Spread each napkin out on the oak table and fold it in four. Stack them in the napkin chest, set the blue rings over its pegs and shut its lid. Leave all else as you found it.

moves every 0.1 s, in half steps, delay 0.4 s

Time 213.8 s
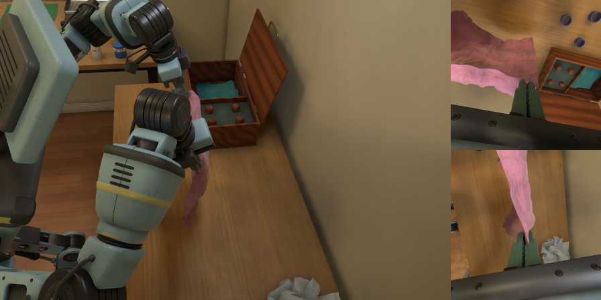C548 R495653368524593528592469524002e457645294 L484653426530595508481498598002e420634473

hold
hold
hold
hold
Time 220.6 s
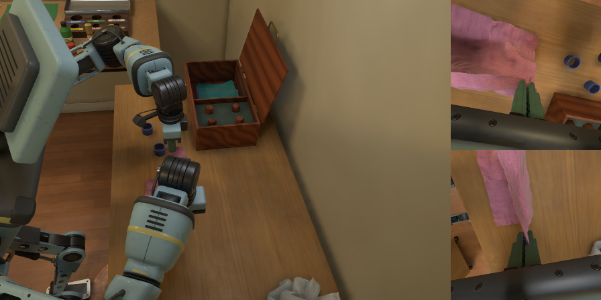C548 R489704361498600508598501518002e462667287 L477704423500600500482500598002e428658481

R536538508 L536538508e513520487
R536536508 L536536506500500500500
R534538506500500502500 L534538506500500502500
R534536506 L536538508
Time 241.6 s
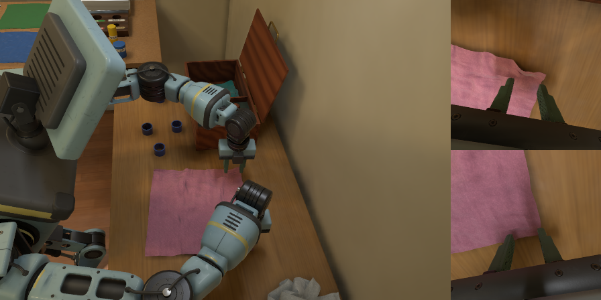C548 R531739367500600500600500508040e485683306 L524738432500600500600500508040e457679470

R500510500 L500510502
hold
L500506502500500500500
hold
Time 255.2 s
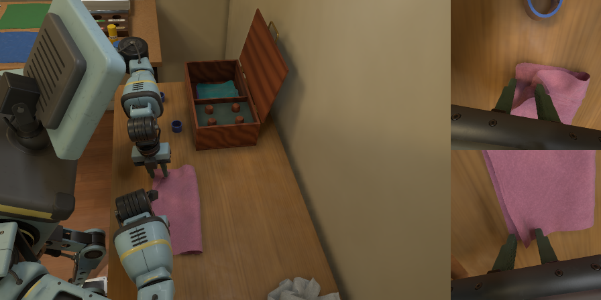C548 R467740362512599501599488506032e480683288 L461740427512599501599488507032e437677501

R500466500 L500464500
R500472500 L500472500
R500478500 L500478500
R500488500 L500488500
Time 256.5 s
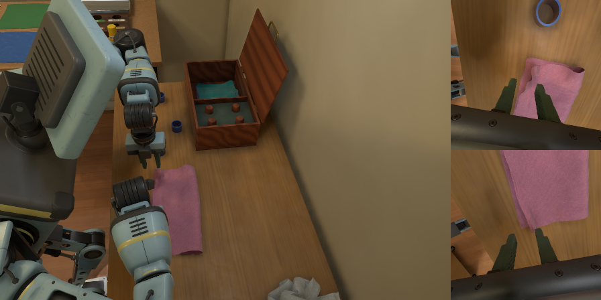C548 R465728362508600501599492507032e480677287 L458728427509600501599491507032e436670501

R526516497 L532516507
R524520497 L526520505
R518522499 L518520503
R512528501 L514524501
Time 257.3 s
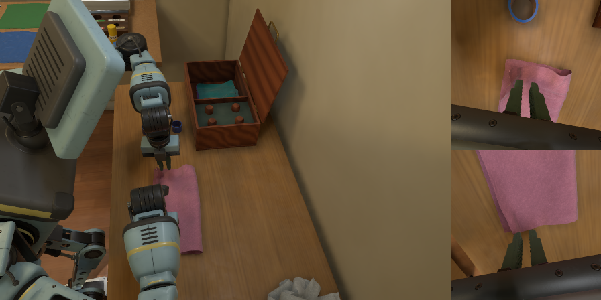C548 R474734361508600501599492507013e479681284 L469734429509600501599491507013e437674500

R474514497 L474518505
R464508496 L466514506
R460506496 L460510504
R464506496 L466506504
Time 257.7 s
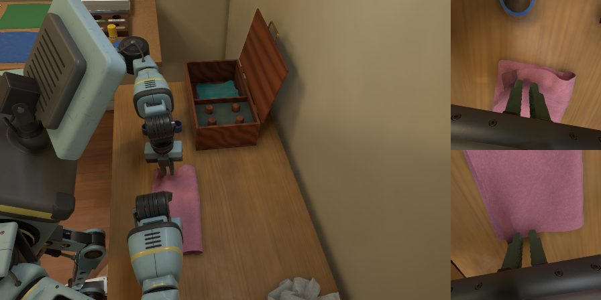C548 R475741361508600501599492506013e479684284 L470740429509600501599491507013e438677500

R474502497 L476500505
R484490497 L484490503
R492478500 L492478502
R496472500 L496472500
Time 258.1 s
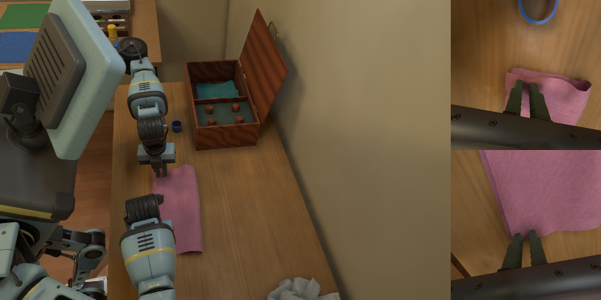C548 R467743360509600501599491507013e479686285 L462743430509600501599491507013e435678503

R498474500e500478504 L498474500
R500482500 L500482500
R500492500 L500492500
hold
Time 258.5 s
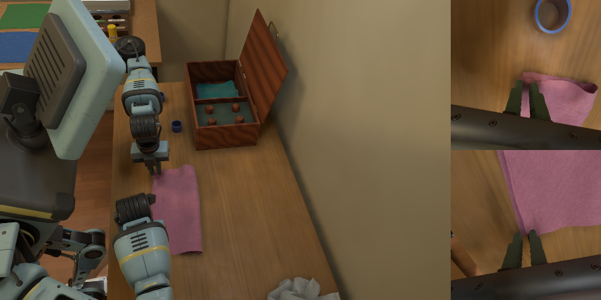C548 R464740360509600501599491506013e479684285 L460740431509600501599491507013e434677504

hold
hold
R502496500500492500530 L504492492500508502527
R502492500498484502500 L511484484500514502500
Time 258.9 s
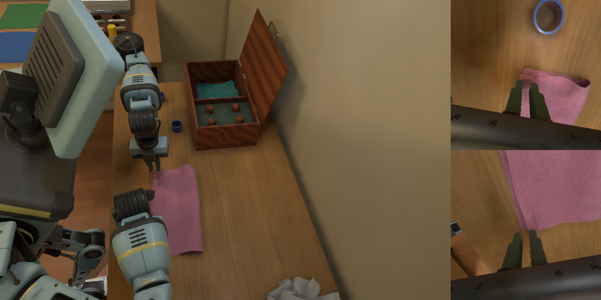C548 R464737360508600501599492507013e479682285 L459737431509600501599491507013e434675504

R502488498498480502500 L515478479500520502500
R502486498500474502500 L517476475502524502500
R502486496500470502500 L519476471502526502500
R504488496498470502500 L519476469500526502500
R504488498498470504500 L519476469500526504500e523480473
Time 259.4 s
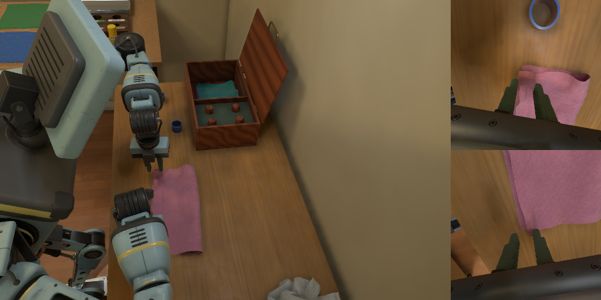C548 R465735360508600501598492517043e479681285 L461734428508600500600492497040e436673501

R502490500498470504500 L521480469500528504500
R502490498498468502500 L522482465502528502500
R502490500498468502500 L522484465502528502500
R504492500500470504500e498490498 L522488465500528502500
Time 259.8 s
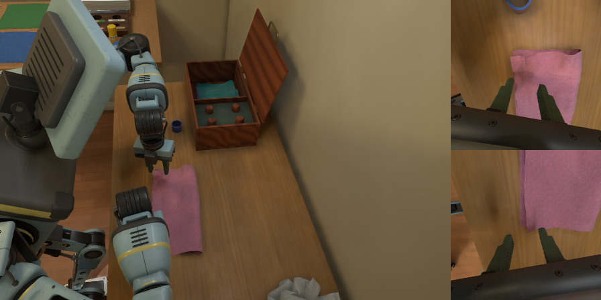C548 R465733359506600501593494536043e479679283 L465729422506600500598494479040e442670495

R502494500500470504500 L522490463500528502500
R502496498498470502500 L522490461500528502500
R502498498498468502500 L522494461500526504500
R502498500498468502500 L522496461500526504500
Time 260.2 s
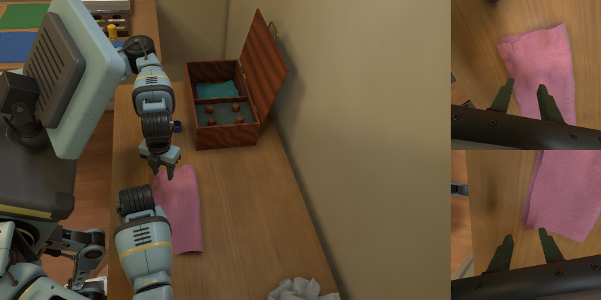C548 R466730359503600501582497558043e478678283 L470725414503600500591497459040e447668487

R504498500498470502500 L524498461500528502500
R504500502500472500500 L524500459500530502500e520496457
R504502502502472498500 L524502457500530502500
R504502500500472496500 L524504457498530502500
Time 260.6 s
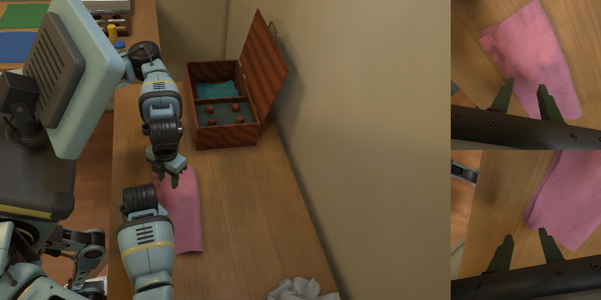C548 R466729359501600500565499576043e478678283 L475723406500600500580499440040e453669478

R504502500500472496500 L524508457498532502500
R504504502500472496500e500498500 L526510455498532502500
R504506502500472496500 L526510451498530504500
R504508502502472496500 L526512451496530504500
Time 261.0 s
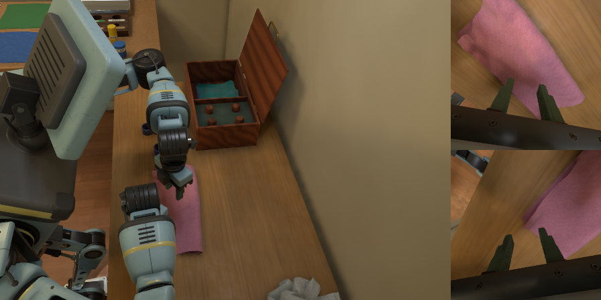C548 R467730359502600500545499589043e479679283 L481724395498600499562501422040e457669468

R504508504502472496500 L526516451496532502500
R504508504500472496500 L526518451498532502500
R504510502500472496500 L526520451498530502500e507510442
R504510502500474496500 L524520453498528502500e505510442
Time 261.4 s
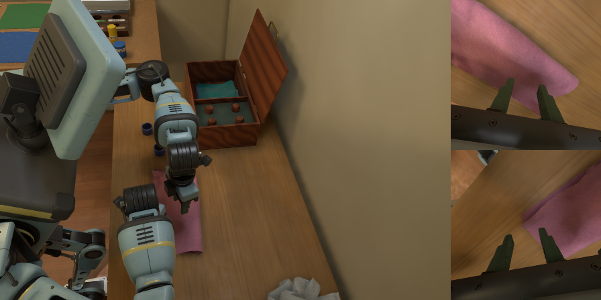C548 R468731359505600501527498596043e478679283 L486726386495600499544501410040e461672457

R502510504500478498500 L522520457498524502500e502512446
R502508504500482498500 L518518467498520500500
R502506502500486498500 L513512475498514500500
L507506486500508500500
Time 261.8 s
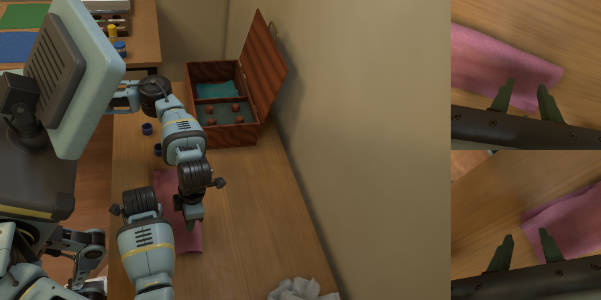C548 R469733360507600503505497600043e478680283 L491730375493600499522500402040e462675443

hold
hold
hold
R502514500 L502516500
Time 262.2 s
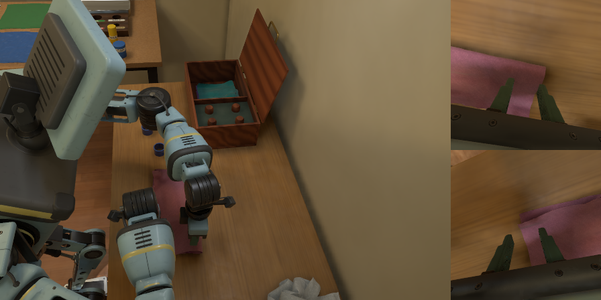C548 R469734360508600504492497600043e478681283 L495733368491600499508500400040e462677436

R504528500 L502530500
R504532500 L500538500
R504532500e498514498 L500536502
R504532502e500510498 L500534502
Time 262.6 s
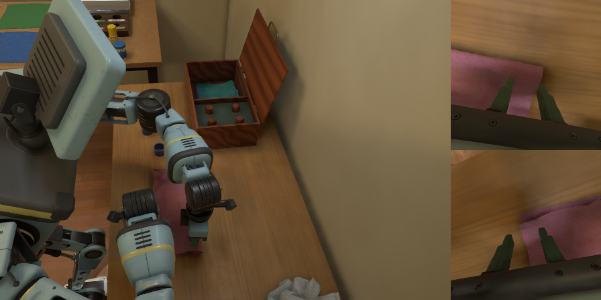C548 R469735360508600504492497600043e478682283 L495733368491600499508500400040e462678436

R504530502 L500532502
R502518500 L500522500
hold
R500504500
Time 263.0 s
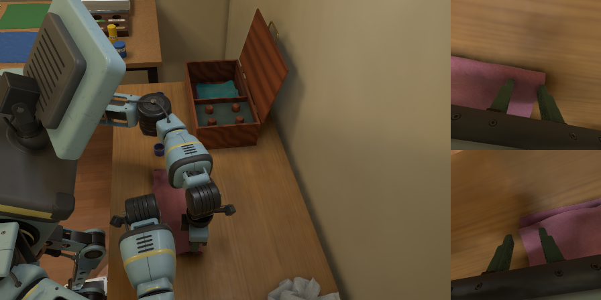C548 R470742361508600504493497600043e478685283 L495741369491600499508500400040e462683436

hold
R500504500500500500494 L500506502500500500494
R500504506 L500504506
R499504512500500500494 L500504510
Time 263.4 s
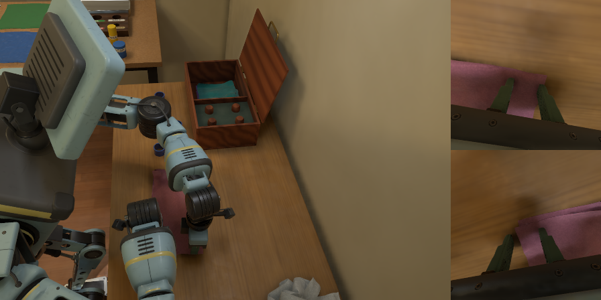C548 R470745361508600504493497600043e478686283 L495744369492600499508500400040e462684436

R499504514 L499504512500500502494
R497504514500500500494 L499504514
R497504514 L499504514500500500494
R499504512500500500494 L499504512
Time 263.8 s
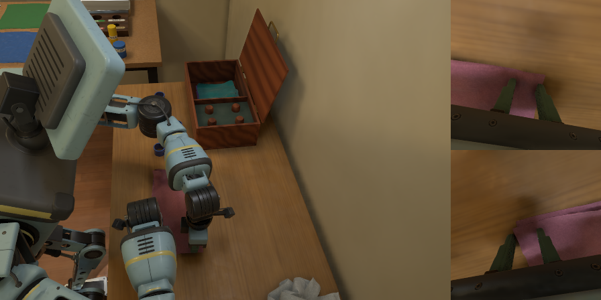C548 R470745362508600504492496600031e479686284 L495744369492600499508500400034e462684437

R500504508 L500504508502500500494
R500504502500500500494 L500504504
L500504502500500502494
R500506500498500500495
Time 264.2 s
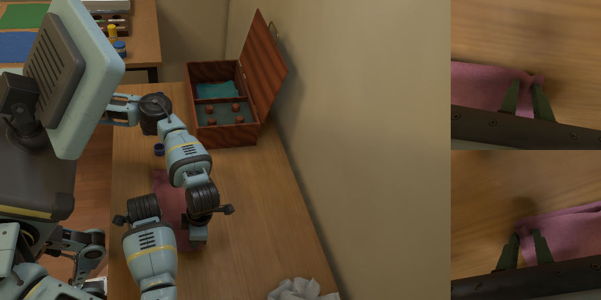C548 R470745365509600505492496600020e480687287 L495744372492600498507499400023e462684440

L500504502500498500496
R500506500500500502497
L502506502502500500497
R500506500500500500497
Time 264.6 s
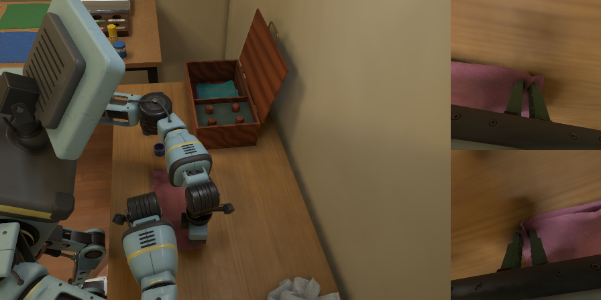C548 R470744365509600504492496600011e480687288 L495744372491600499507499400012e462684440

hold
R500506500500500500497
L502504502500500502497
hold
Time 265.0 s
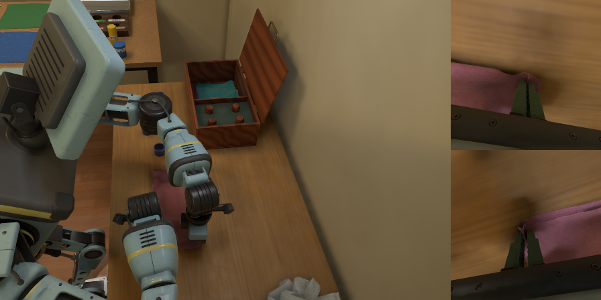C548 R470744365509600504492496600002e480687288 L495744372492600499508500400002e462684440

R500506500500500500504
L500504500500500500504
R500504500 L500504502
R500498504 L500496504
